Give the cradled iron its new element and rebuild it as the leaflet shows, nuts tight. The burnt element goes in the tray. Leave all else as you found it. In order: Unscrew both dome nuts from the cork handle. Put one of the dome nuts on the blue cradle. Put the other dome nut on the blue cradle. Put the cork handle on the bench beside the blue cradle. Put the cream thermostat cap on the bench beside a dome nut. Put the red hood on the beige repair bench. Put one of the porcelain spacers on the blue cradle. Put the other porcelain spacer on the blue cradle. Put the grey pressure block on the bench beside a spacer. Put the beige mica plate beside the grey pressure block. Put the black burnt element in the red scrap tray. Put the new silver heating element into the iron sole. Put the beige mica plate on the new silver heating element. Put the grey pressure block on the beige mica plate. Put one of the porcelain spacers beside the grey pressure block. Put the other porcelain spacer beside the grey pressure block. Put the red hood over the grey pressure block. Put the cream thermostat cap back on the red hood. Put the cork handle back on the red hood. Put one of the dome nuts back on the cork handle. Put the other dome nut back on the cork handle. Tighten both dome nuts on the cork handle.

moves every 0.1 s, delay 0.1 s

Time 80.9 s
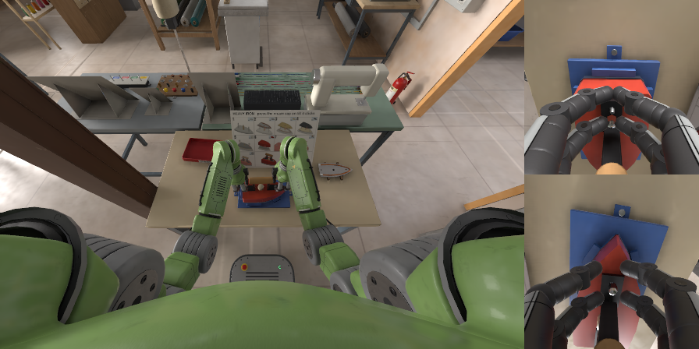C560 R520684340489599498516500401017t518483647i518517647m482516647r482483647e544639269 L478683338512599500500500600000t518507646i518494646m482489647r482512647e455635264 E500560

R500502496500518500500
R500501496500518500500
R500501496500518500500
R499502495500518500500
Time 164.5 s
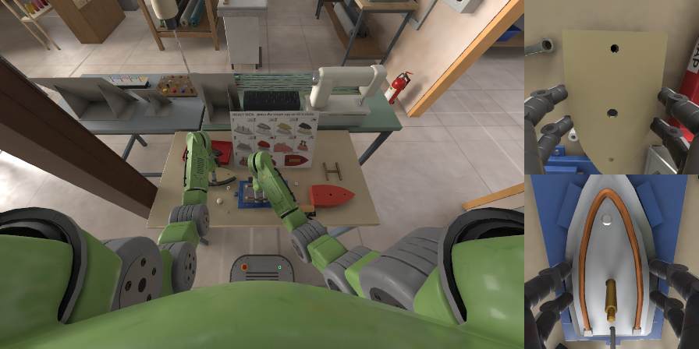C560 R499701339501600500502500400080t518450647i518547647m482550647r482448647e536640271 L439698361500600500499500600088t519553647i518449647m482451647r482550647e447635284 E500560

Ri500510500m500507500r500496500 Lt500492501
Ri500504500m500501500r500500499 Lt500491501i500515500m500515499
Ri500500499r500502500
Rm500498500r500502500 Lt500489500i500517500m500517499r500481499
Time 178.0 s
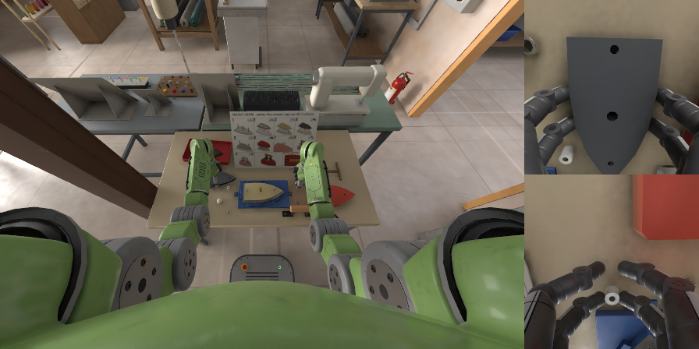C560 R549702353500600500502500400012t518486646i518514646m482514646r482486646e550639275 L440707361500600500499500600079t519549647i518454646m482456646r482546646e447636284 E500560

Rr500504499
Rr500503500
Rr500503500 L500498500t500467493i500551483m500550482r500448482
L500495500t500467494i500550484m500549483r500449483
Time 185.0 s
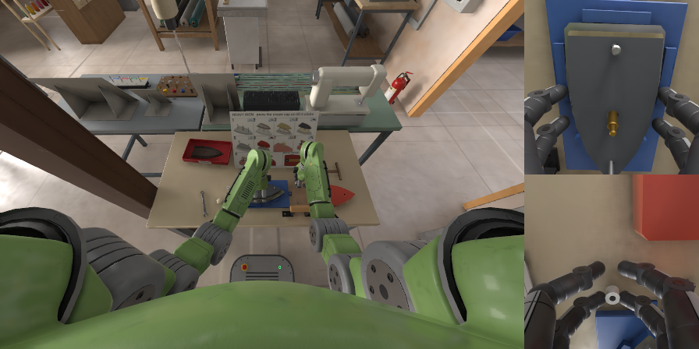C560 R549702353500600500502500400012t518486646i518514646m482514647r482486647e549639275 L498698339500600500497500600092t519554647i518446647m482446647r482554647e463640270 E500560

hold
Rm500497499r500503499
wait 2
R487483494 L499478499
R474467488 L495459500t500497500i500503500m500501500r500497500
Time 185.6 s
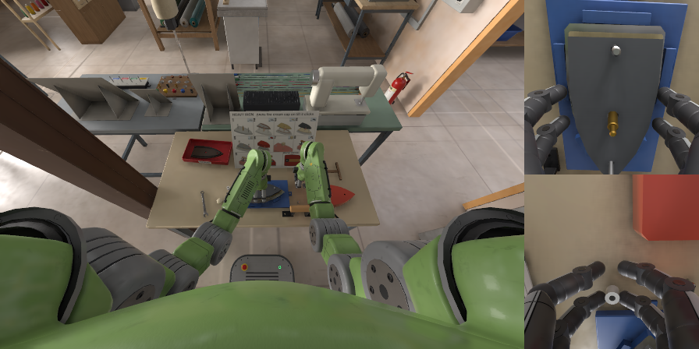C560 R549702353500600500502500400012t518486646i518514646m482514647r482486647e549639275 L497697339500600500497500600091t519554647i518446647m482446647r482554647e463640270 E500560

R467462484r500503498 L480461503t500492500i500508500m500507500r500491500
R464466483 L462477505t500489500i500512500m500511500r500488500
R459473482 L452489508t500491500i500512500m500511500r500488500
R457481481 L449499509t500494500i500512500m500511500r500488500
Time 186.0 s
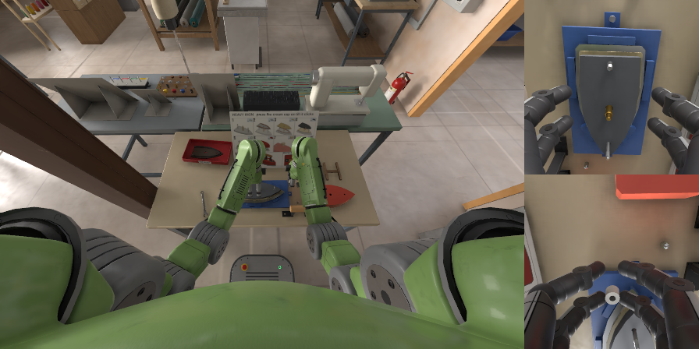C560 R537688347501600501502501400012t518486646i518514646m482514647r482486646e546638271 L489684340500600500497500600077t519546647i518453647m482451647r482547647e461637270 E500560

R461489483m500496499 L449509509t500496500i500512500m500511500r500488500
R469493486 L452516508t500496500i500512500m500512500r500488500
R483496491500500500500 L455523508t500492500i500512500m500512500r500488500
L459528507t500488500i500512500m500513500r500488500
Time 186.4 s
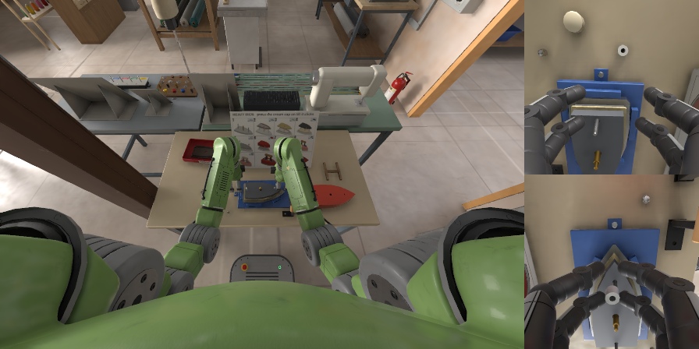C560 R521683340501600501502501400012t518486646i518514646m482514647r482486646e543637268 L469687344501600499497501600056t519540647i518467647m482465647r482533647e456638270 E500560

L467531505t500488500i500505500m500507500r500495500
Rr500503500 L476530503t500488500i500505500m500506500r500495500
L487519502t500496499i500507498m500508498r500493498
Lt500487495i500523492m500524491r500477492
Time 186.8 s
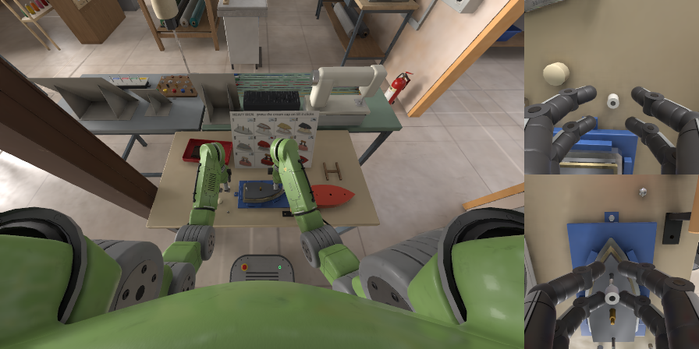C560 R520683340501600501502501400012t518486646i518514646m482514647r482486646e543637268 L454700347501600499497501600032t519525647i518477647m482476647r482523647e452640270 E500560

Lt500497499i500503499m500504499r500498499
Rm500497499 Lt500489497i500511496m500511496r500490496
L500499499t500504503i500488504m500488504r500512504
hold
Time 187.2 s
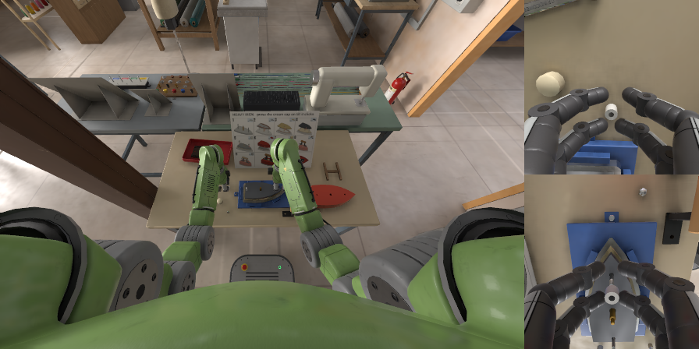C560 R520683340501600501502501400012t518486646i518514646m482514647r482486647e543637268 L453702347500600500497500600012t519517644i518489643m482488644r482512643e452641270 E500560

hold
Rr500503498
hold
hold
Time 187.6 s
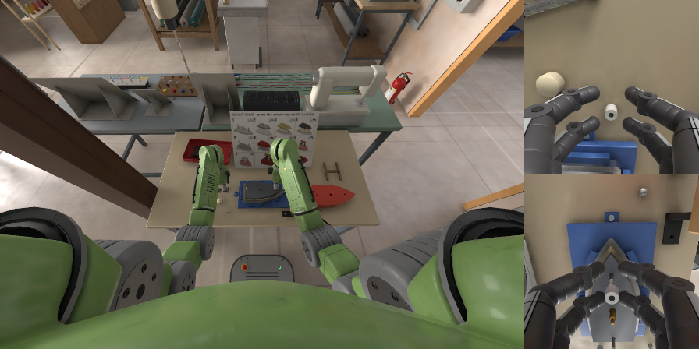C560 R520683340501600501502501400012t518486646i518514646m482514647r482486647e543637268 L452702347500600500497500600025t519521647i518480646m482479646r482521646e452641270 E500560

hold
Rm500498499
hold
Rr500504499
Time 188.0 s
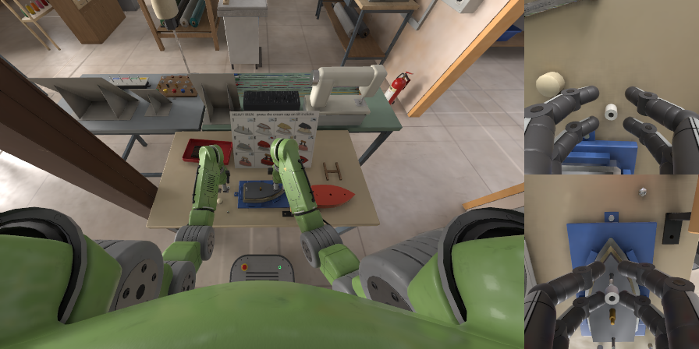C560 R520683340501600501502501400012t518486646i518514646m482514646r482486646e543637268 L452702347500600500497500600026t519521647i518479646m482479646r482521646e452641270 E500560

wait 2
R500502499499500500500m500497499 L501507499
R500505500498500500500 L501514499
R500506500 L501513499
R500506500499500500500 L500509499t500497500i500502500m500502500r500498500
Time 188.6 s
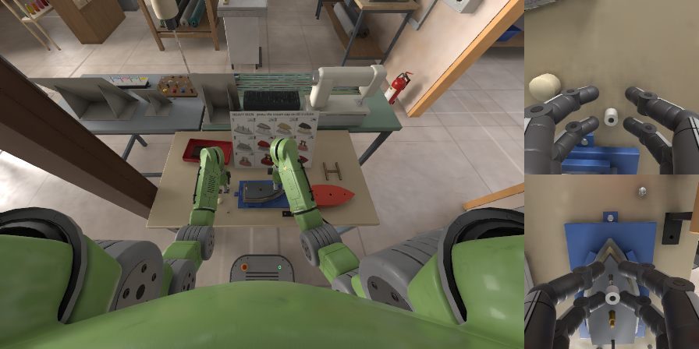C560 R520684340501600499502499400012t518486646i518514646m482514647r482486646e542637269 L453705348500600500497500600026t519521647i518479646m482479646r482521646e452641270 E500560

R500505500r500503500 Lt500494500i500505500m500504500r500496500
R500503499 Lm500504500r500496500
R500503499 Lt500496500i500505500m500504500r500496500
R500504499r500503499 Li500501500m500501500r500499500
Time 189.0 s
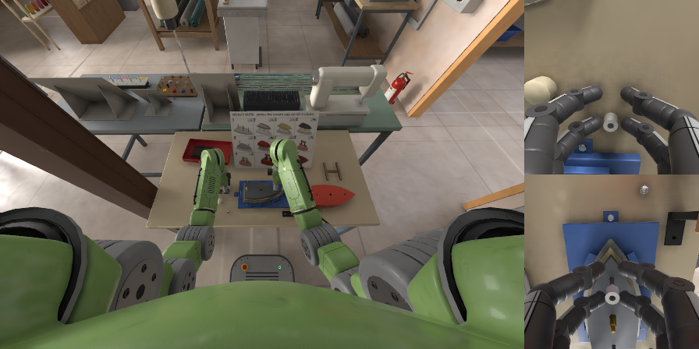C560 R519686340501600498502498400012t518486646i518514646m482514647r482486647e542638269 L453707347500600500497500600016t519516647i518483646m482482646r482518646e452642270 E500560

R500507499500500500500 Lt500487494i500517493m500517493r500483493
R500510499 Lt500477488i500530483m500531484r500469484
R500512499m500496499 Li500528484
R501512499 Lt500508504i500491505m500499502r500501502
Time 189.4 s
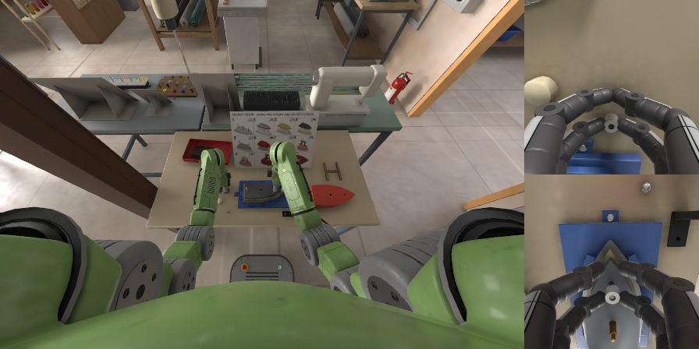C560 R519690340501600498502498400012t518486646i518514646m482514646r482487647e542639269 L453707347500600500497500600000t518505643i518495642m482487645r482513645e452642270 E500560

R501508499r500502499 L501497499t500509504m500498503r500502503
R501504499t500496501i500503501m500501500r500498499 L501494499i500491504r500502502
Rt500494501i500506501m500504500r500494499 L500489499t500504501m500500501
Rt500494500i500505500m500505499r500493499 L500485499t500501500i500499500
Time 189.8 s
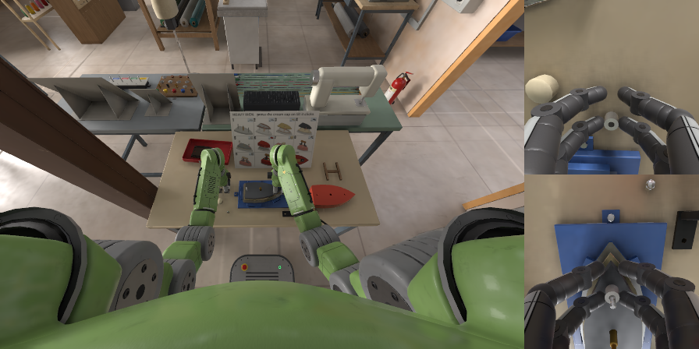C560 R520693340501600498502498400015t518484647i518516647m482514647r482486646e543640268 L453706347500600500497500600011t519514646i518487646m482485648r482515648e452642270 E500560

Rm500505500r500495500 L500489499m500501499r500499499
hold
Ri500501500r500499501 L500499499
Lm500501499
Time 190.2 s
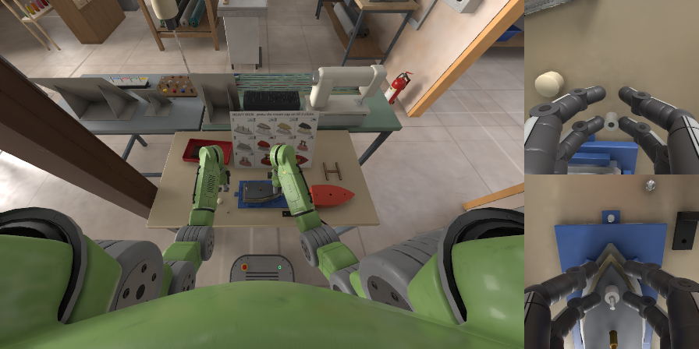C560 R520693340501600498502498400024t518480646i518519646m482519646r482480646e542640268 L453702347500600500497500600012t519514646i518486646m482485647r482515647e452641270 E500560

R501496499t500497500i500504500m500504500r500497500 L502497498
R505479498t500491500i500509500m500510500r500491500 L510484496r500498499
R513464497t500486500i500514500m500514500r500486500 L519470493
R530469496t500483500i500517500m500517500r500483500 L528467490499501500500m500502499
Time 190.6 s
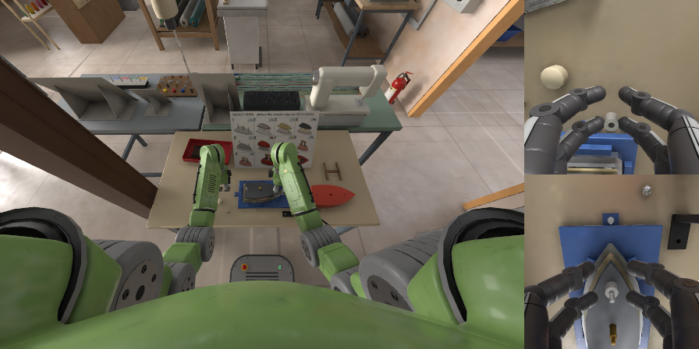C560 R521688340501600498502498400035t518474646i518525646m482525646r482475646e543639268 L455698346500600500497500600012t519514646i518486646m482485647r482515647e452641269 E500560

R546484495t500483500i500518500m500518500r500482500 L533470488
R554494495500500500500t500483500i500519500m500519500r500482500 L536473487498500501500r500498500
R555497495t500483500i500519500m500519500r500481500 L536476488m500502500
R554498494t500482500i500519500m500519500r500481500 L532484490498500500500
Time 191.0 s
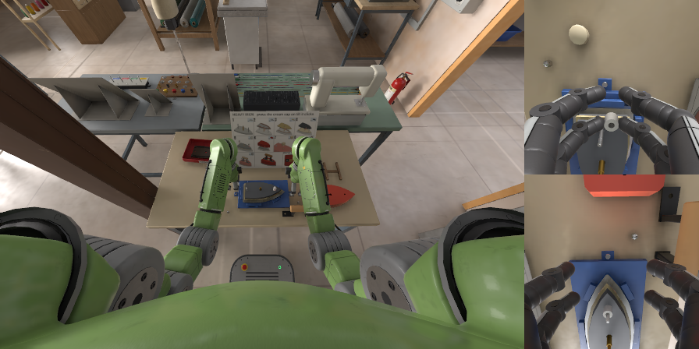C560 R540681338500600499502499400079t518452647i518547647m482547647r482453647e547637265 L469685342499600499498501600012t519514646i518486646m482486646r482515647e455638268 E500560

R553499494t500485501i500518500m500518500r500482500 L525493491
R553500494501500499500t500488500 L514498494
R553501494
R550510494500501499500
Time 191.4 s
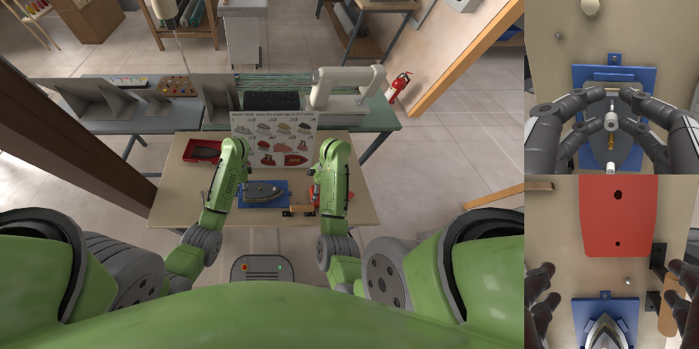C560 R562681336500600500502500400118t518433647i518567647m482567647r482433647e551636262 L478682339499600498498502600012t519514646i518486646m482485647r482514647e457637268 E500560

R545521495500501499500
R538529496 Lm500503499
R530530496
R517519497
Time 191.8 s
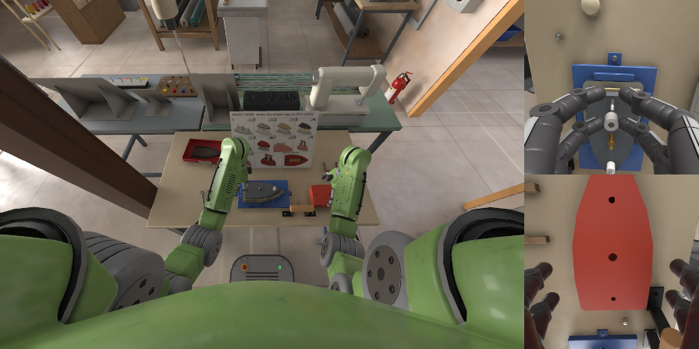C560 R580690335500600499502499400120t518431647i518568647m482568647r482432647e555638263 L478682339499600497498503600012t519514646i518486646m482486647r482514647e457637268 E500560

Lr500497499
hold
hold
hold
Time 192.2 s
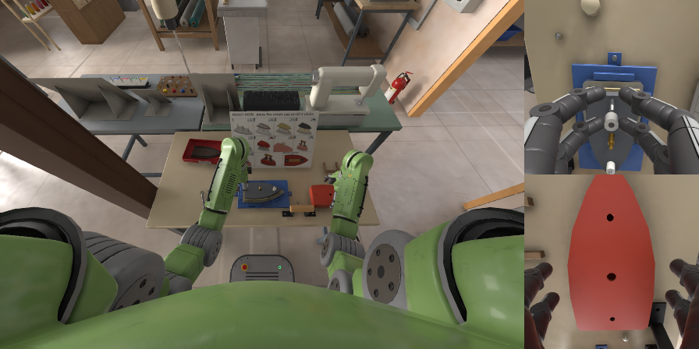C560 R583693334500600500501500400120t518431647i518568647m482568647r482432647e556639262 L478682339499600497498503600012t519514646i518486646m482486647r482514647e457637268 E500560

hold
hold
hold
hold
hold
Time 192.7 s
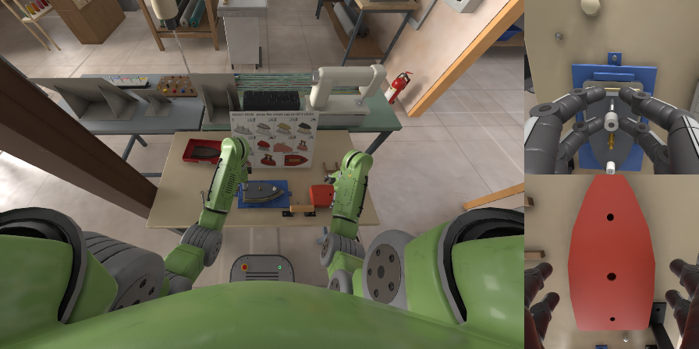C560 R583694334501600500502500400120t518431647i518568647m482568647r482432647e556639262 L478682339499600497498503600012t519514646i518486646m482486647r482514647e457637268 E500560

hold
Lm500503499r500497498
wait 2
Lr500497499
hold
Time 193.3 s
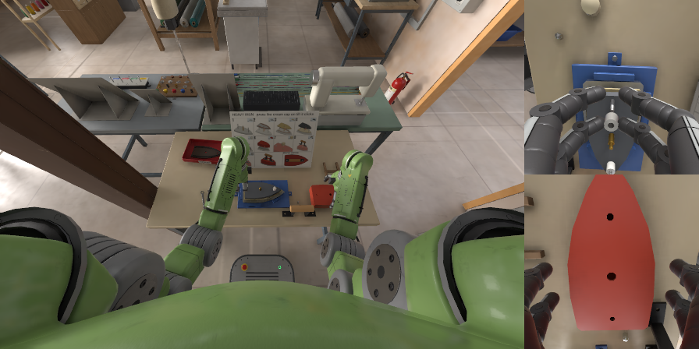C560 R583694334501600500501500400120t518431647i518568647m482568647r482432647e556639262 L478682339499600497498503600012t519514646i518486646m482486647r482514646e457637268 E500560

hold
hold
Lr500497500
hold
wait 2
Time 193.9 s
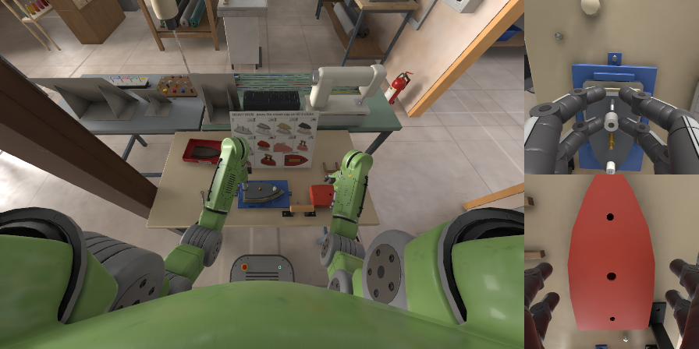C560 R583694334501600500501500400120t518431647i518568647m482568647r482432647e556639262 L478682339499600497498503600012t519514646i518486646m482486647r482514647e457637268 E500560

R499514499 L500502499
R499526499501500501500 L500505499501500501500
R500524499 L499506499m500504498
R500514499t500503500i500498500m500498500r500502500 L499506499
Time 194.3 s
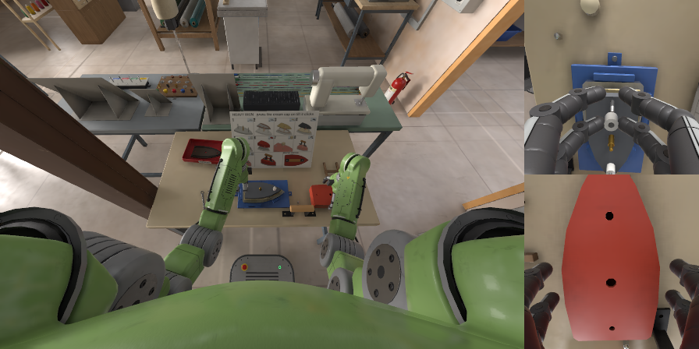C560 R583699334500600500502500400120t518431647i518568647m482568647r482432647e556640262 L478683339498600498498502600012t519514646i518486646m482486647r482514647e458637268 E500560

R500506499t500509500i500492500m500492500r500508500 L499505499501500500500
Rt500512500i500489500m500489500r500511500 L499504498m500503499r500496499
Rt500510500i500489500m500489500r500511500 L499503498
Rt500506500i500496500m500502500r500504500 L500504499
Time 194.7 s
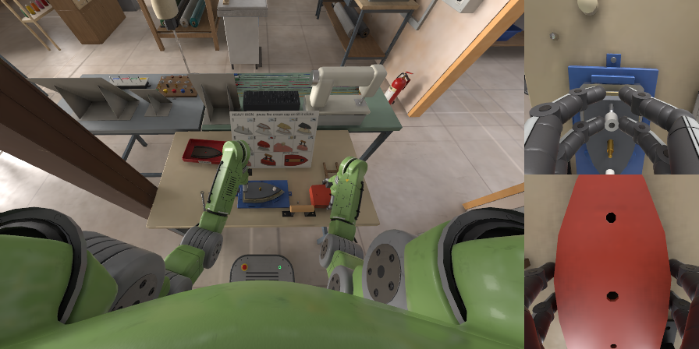C560 R583703334500600500502500400105t518440647i518561647m482561647r482440647e556641262 L477686339498600499498501600012t519514646i518486646m482486646r482514647e457638267 E500560

R499499499t500498500i500499500m500499500r500502500 L500507499r500496498
Rt500507502i500479501m500476501r500523501 L499511499
Rt500523501i500456496m500452496r500544497 L499513499
Rt500536498i500443489m500441490r500559489 L499512499
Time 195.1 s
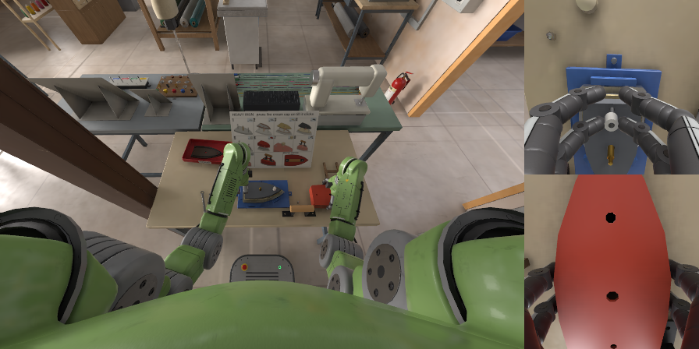C560 R583703334500600500501500400098t518443647i518557647m482559647r482441647e556641262 L477689339498600499498501600012t519514646i518486646m482486646r482514647e457639267 E500560

Rm500443490r500560489 L500508499m500503500
Ri500446489 L499503499t500503500i500497500m500499500r500500499
R499497499 Lt500506500i500494500m500496500r500504499
R499494499 Lm500495499r500505499
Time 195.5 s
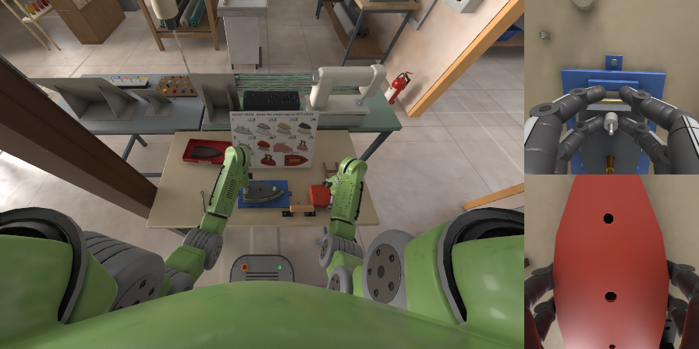C560 R583703334500600500502500400094t519444648i518554647m482557647r482441647e556641262 L477693339498600499498501600013t519515646i518486646m482485647r482514646e457640266 E500560

R500488499i500447489m500444490 Lr500505500
R500484499t500534498m500445491r500558490 L500500499m500497500r500503501
R500488499t500533498i500448490m500446491r500557490 Lr500502501
hold
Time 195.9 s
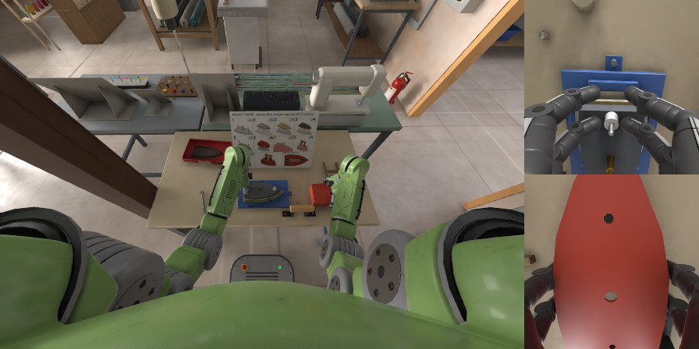C560 R583699334500600501502501400094t519444648i518554647m482557647r482442647e556641262 L477693339498600499498501600024t519520646i518480647m482481646r482519646e457641266 E500560

R499498500t500532498i500449491m500447492
hold
L499499499
Ri500450491m500448492r500556491
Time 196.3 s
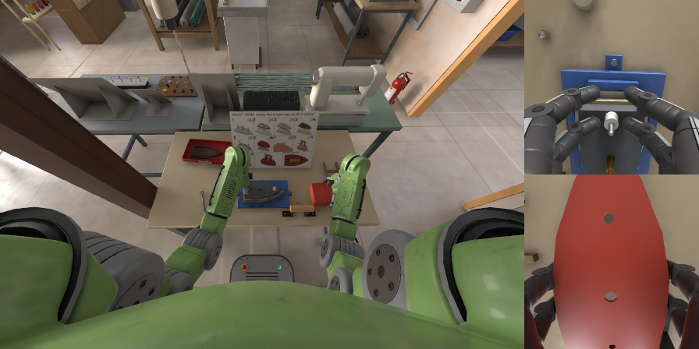C560 R583698334500600500502500400094t519444648i518554647m482557647r482441647e556640262 L478693339498600499498501600024t519520646i518480647m482480646r482520646e457640266 E500560

R494489499 L497489498t500506500i500494500m500494500r500506500
R483471500 L494470497
R473460500 L483471493
R466460500 L469494486500500499500
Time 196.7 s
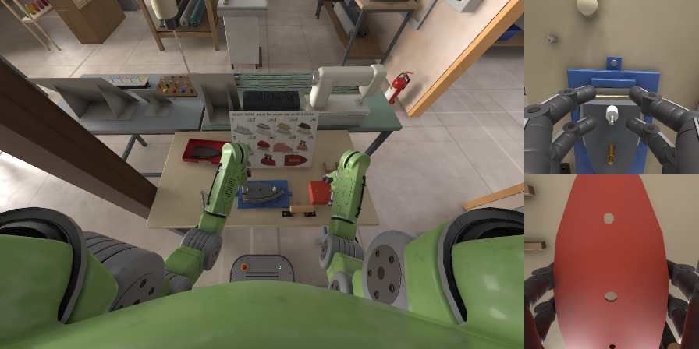C560 R578691334500600501501501400094t519444648i518554647m482557647r482441647e555639261 L476685338498600499498500600034t518525646i518476647m482476646r482525646e456639266 E500560

R459470501 L459516482
R453483502 L456526482500500499500
R449493502 L461529485
R448496503 L470531488501499500500
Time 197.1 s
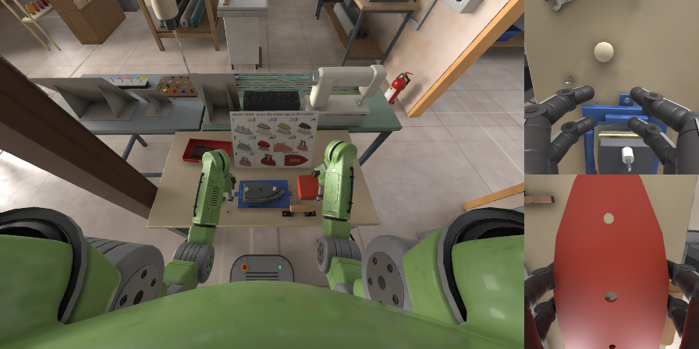C560 R561680336500600501501501400094t519444648i518554647m482557647r482441647e552637261 L459692332500600499498501600036t518526646i518474647m482474646r482526646e453641258 E500560

R449497502 L481524492
R449498502500499500500 L491512495
R449498501
R448498502
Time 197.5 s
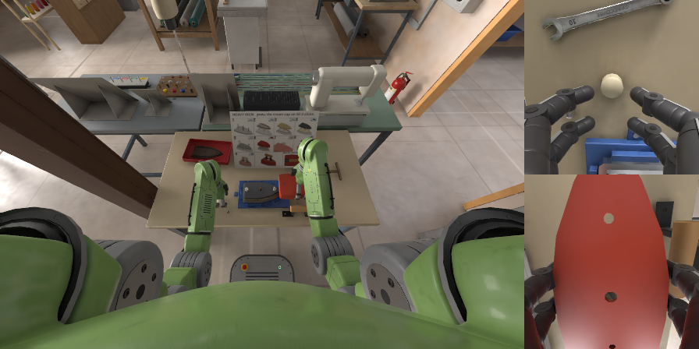C560 R539680337501600500502500400094t519444648i518554647m482557647r482441647e548637262 L452700329500600500497500600036t518526646i518474647m482474646r482526646e451643252 E500560

R448498502
R448498502
R448497502t499531498i500451491
R449497502
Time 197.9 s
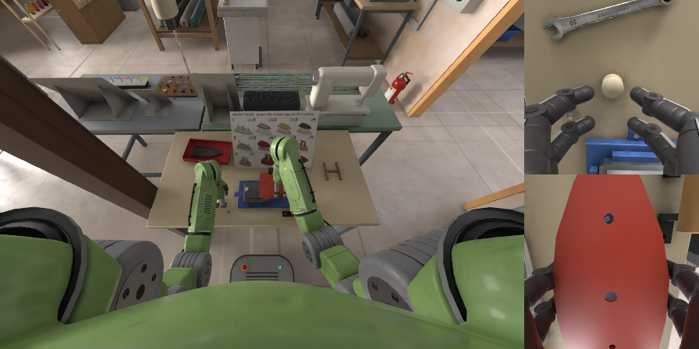C560 R517679338501600500502500400094t519444648i518554647m482557647r482441647e543637267 L452700329500600500497500600036t518526646i518474647m482474646r482526646e451644252 E500560

R456506501
R466521500
R480529500
R492528500
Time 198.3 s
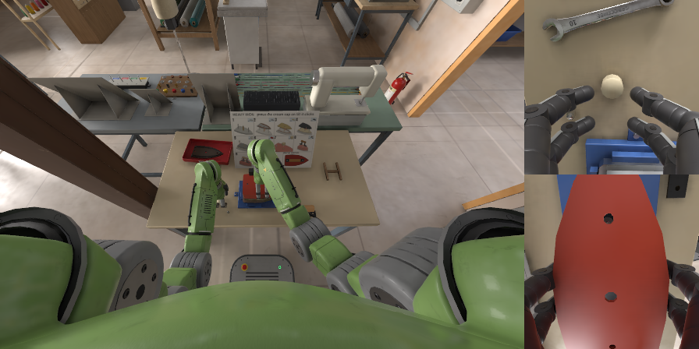C560 R500685339502600500502500400094t518444648i518554647m482557647r482442647e536637272 L453700329500600500497500600036t518526646i518474647m482474646r482526646e452643252 E500560

R500519499
R502508499
L501499499
hold
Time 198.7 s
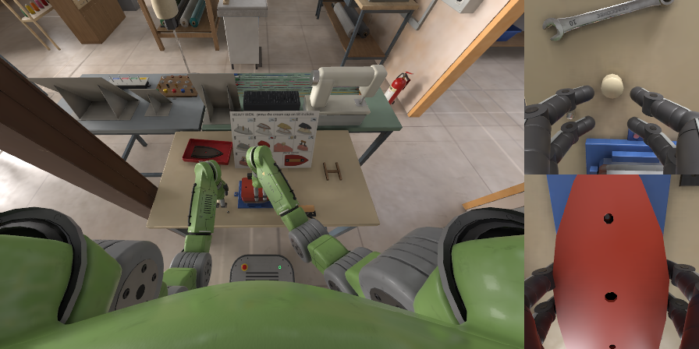C560 R499692339501600500502500400094t518444648i518554647m482557647r482442647e535639272 L452700329500600500497500600036t518526646i518474647m482474646r482526646e451643252 E500560

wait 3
R501499499
hold
hold
R501499499
hold
L501501499
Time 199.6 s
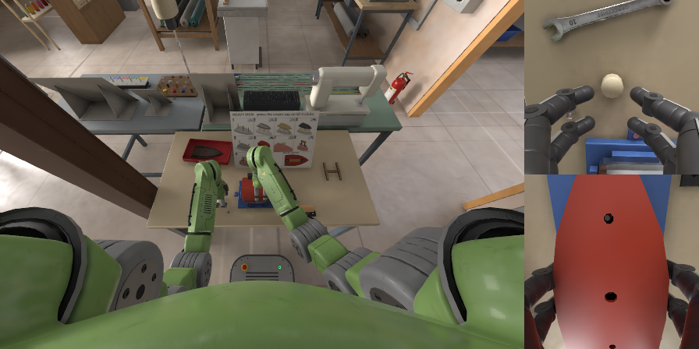C560 R499692339501600501502500400094t518444648i518554647m482557647r482442647e536639272 L453700329500600500497500600036t518526646i518474647m482474646r482526646e451643252 E500560

R501500499 L501508499
R501501500 L501515499
R501502500 L501514499500501500500
R500503499 L501509500t500498500i500503500m500502500r500498500
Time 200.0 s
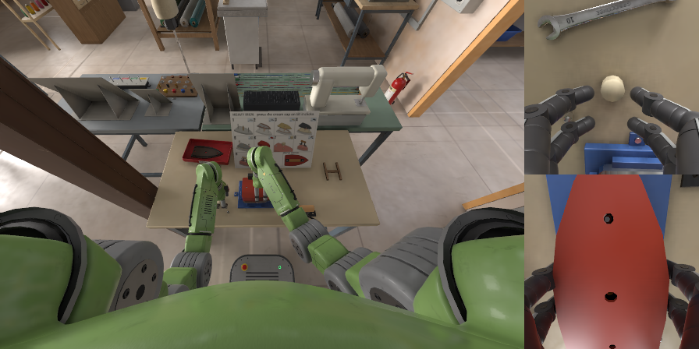C560 R499693339501600500502500400094t518444648i518554647m482557647r482442647e536639272 L453704329500600500497500600036t518526646i518474647m482474646r482526646e451644252 E500560

R500503499 L501504500t500495500i500505500m500504500r500495500
R500503499 Li500505500m500504500
L500500498t500496500i500505500m500504500r500496500
Lt500496500i500505500m500504500r500496500
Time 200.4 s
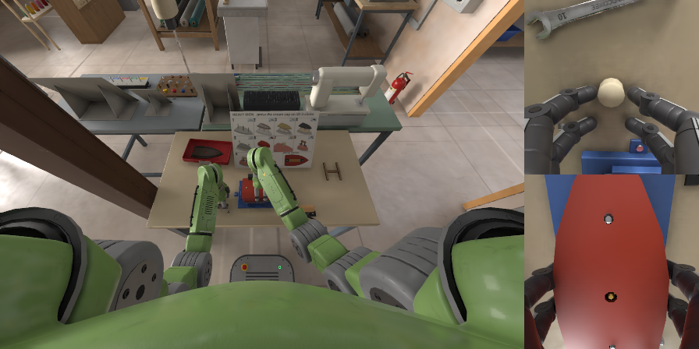C560 R499694339501600500502500400094t518444648i518554647m482557647r482442647e536640271 L453707329500600500498500600028t518522646i518478647m482477646r482522646e451644252 E500560

Lt500496500m500504500r500496500
R501499499 Lt500495498i500509497m500507498r500492498
Lt500482492i500526488m500524489r500476489
L501499499t500472486i500540477m500536479r500465479
